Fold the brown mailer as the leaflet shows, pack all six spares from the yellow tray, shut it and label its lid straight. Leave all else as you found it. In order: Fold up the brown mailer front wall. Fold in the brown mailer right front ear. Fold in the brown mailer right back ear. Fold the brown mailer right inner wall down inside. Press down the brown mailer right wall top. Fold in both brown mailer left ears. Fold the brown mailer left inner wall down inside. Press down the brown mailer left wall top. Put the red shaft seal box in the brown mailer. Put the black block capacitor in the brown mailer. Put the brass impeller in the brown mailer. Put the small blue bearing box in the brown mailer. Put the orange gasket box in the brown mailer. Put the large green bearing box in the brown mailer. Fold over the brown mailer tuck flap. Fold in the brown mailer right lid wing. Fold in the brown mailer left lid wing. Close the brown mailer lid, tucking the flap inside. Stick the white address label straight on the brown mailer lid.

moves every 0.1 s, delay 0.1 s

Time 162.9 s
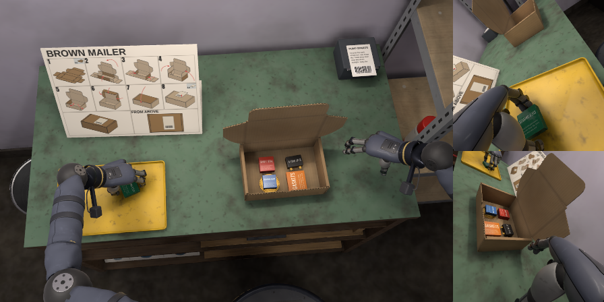C569 R599787352493600505418491557096t515488623i524605624m507606625r490540566l479539560e671760277 L431812341499600500410499457059t515490624i524416625m506417625r490460566l478461559e422735262

Lt500495500i500505500
L499501500t500496500i500505500m500505500
Lt500496500i500505500m500505500
Lt500496500i500505500m500505500
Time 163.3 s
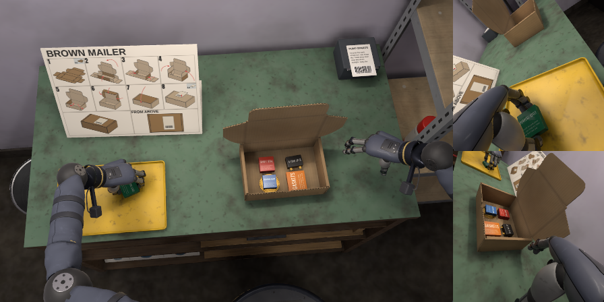C569 R599787352493600505418491557096t515488623i524605624m507606625r490540566l479539560e671760277 L431812341499600500410499457047t515484624i524422626m506423625r490460566l478461559e422735263

Lt499501500i500505500m500499500
Lt500498500i500501500m500501500
Lt500492499i500503499m500504499r500499499l500500499
Lt501486498i499505499m500507498r500500497l501500497
L500497500t501485498i499507499m500507498
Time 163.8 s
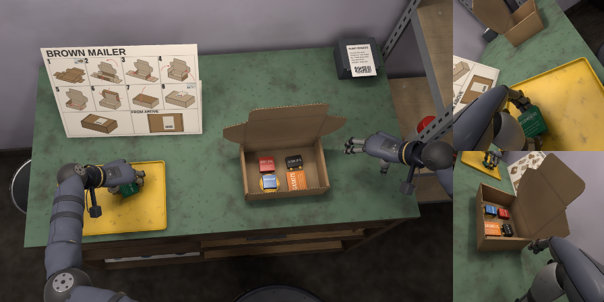C569 R599787352493600505418491557096t515488623i524605624m507606625r490540566l479539560e671760277 L431812341499600500410499457045t515484624i524424626m506424625r490460565l478461559e422735263

L500480500t501485498i499508499m500508498r500500497l501499497
L500464501r500500497l501499497
L501471500500500500500e496486495
L501489499r500500497l500500498
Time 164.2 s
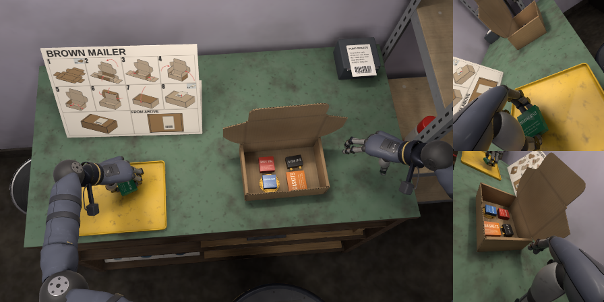C569 R599787352493600505418491557096t515488623i524605624m507606625r490540566l479539560e671760277 L431805341499600500410499457043t515483624i524424625m506424625r490460561l479460555e421732260

hold
Lr500499497l500500498
hold
hold
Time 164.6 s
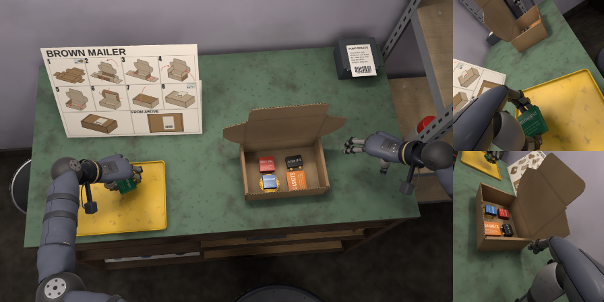C569 R599787352493600505418491557096t515488623i524605624m507606625r490540566l479539560e671761277 L431802341499600500410499457043t515483624i524424625m507424625r490459558l479460552e421730260

L501499500r500499499l500499499
hold
hold
L500499500r499499499l500499499
hold
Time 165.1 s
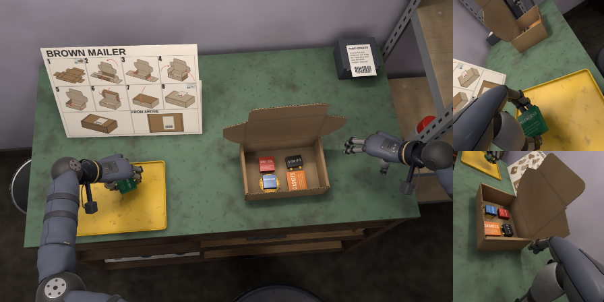C569 R599787352493600505418491557096t515488623i524605624m507606625r490540566l479539560e671761277 L431802341499600500410499457043t515483624i524424625m507424625r490458557l478459551e421730260

hold
L518480500500502500500
L537463500500504500500
L554467500500506500500
L564482499500507500500e502494507
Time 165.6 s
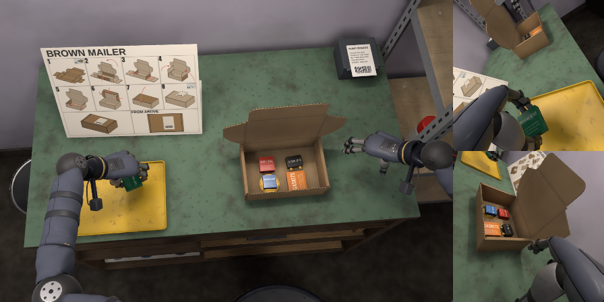C569 R599787352493600505418491557096t515488623i524605624m507606625r490540566l479539560e671761278 L441792341499600500408499461043t515483624i524424625m507425625r490458556l478458551e420727258

L571493500500509500500e505495514
L574498501500509499500e509497522
L576501500499509499500e513501528
L576500500500509500500e516500531
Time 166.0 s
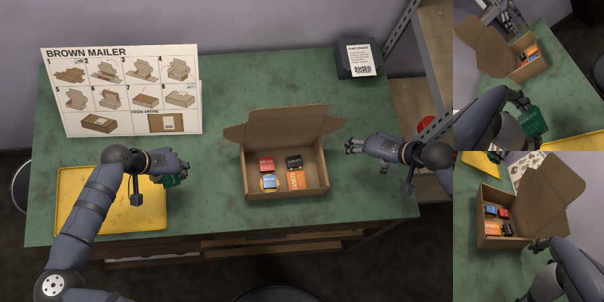C569 R599787352493600505418491557096t515488623i524605624m507606625r490540566l479539560e671760277 L473790341499600500404499473043t515483624i524424625m507424625r490458556l478458551e423726267

L574501500500508500500e521501536
L572500502500507499500e524502536
L570501504500505499500e527500536
L568501505500504499500e532500537
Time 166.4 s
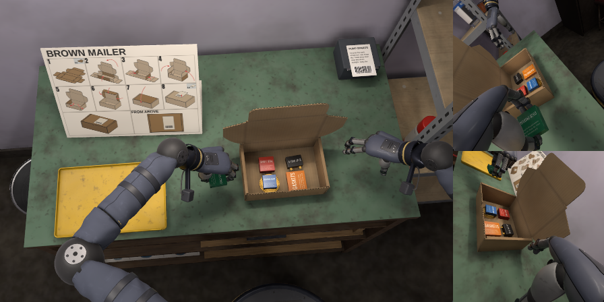C569 R599787352493600505418491557096t515488623i524605624m507606625r490540566l479539560e671760277 L501790341499600499401499483043t515483624i524424625m507424625r490458556l478458551e431726279

L567501505500503500500e535499536
L567501506501502500500e541500536
L566501507501502500500e545500534
L565502506501503499500e548500531
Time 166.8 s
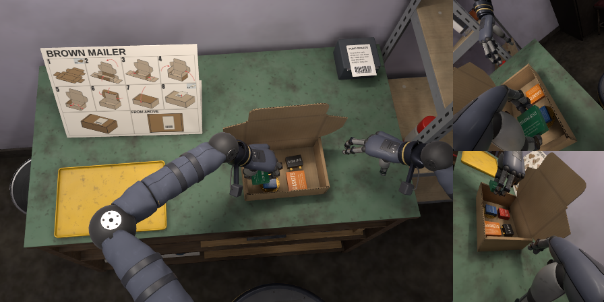C569 R599787352493600505418491557096t515488623i524605624m507606625r490540566l479539560e671760277 L534791344498600499401498489043t515483624i524424625m507424625r490458556l478458551e452725299

L553512504e540507522
L538522504e532511515
L520535502
L508541501
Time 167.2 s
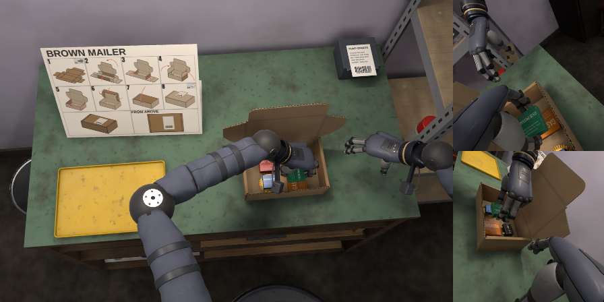C569 R599787352493600505418491557096t515488623i524605624m507606625r490540566l479539560e671761277 L555798346499600500400499491043t515483624i524424625m507424625r490458556l478458551e467730306

L501534500
L499521499t501489498i500505499m499506499r500499500
L499509500t500496500i500502500m500502500r500499500
Lt500501500i500499500m500499500r500501500
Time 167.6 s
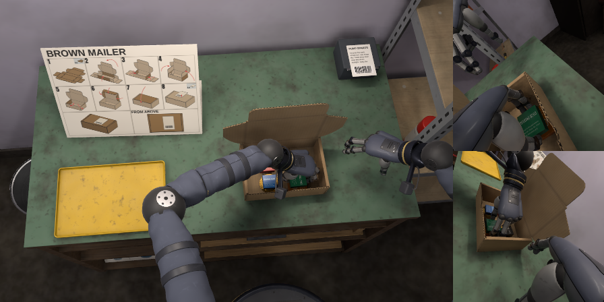C569 R599787352493600505418491557096t515488623i524605624m507606625r490540566l479539560e671760277 L556810346499600500400499491044t515483624i524424625m506425625r490457556l478458551e469737306

Lt500502500i500498500m500498500r500501500
Lt500503500i500496500m500496500
Lt500503500i500496500m500496500
Lt500503500
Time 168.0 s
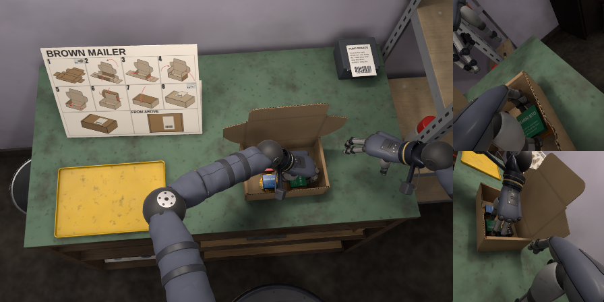C569 R599787352493600505418491557096t515488623i524605624m507606625r490540566l479539560e671760277 L556811346499600500400499491050t515486624i524421625m506421625r490458556l478458551e469737306

Lr500500502l500501501
Lr500500504l501502505
Lr500503504l500501504
Lt500499500r500501506l501502504
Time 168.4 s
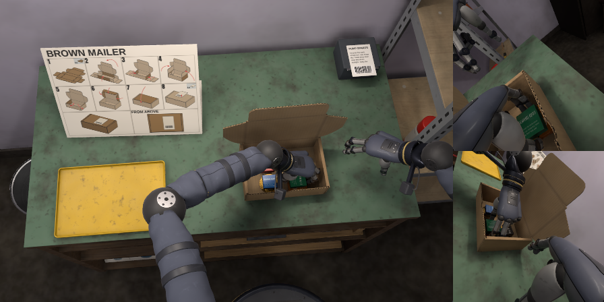C569 R599787352493600505418491557096t515488623i524605624m507606625r490540566l479539560e671760277 L556811346499600500400499491054t515488624i524419625m506419625r490458559l478460554e469737306

Ll500501504
Lr500499503l501500504
L500498500r500500502
L500485500r500500502
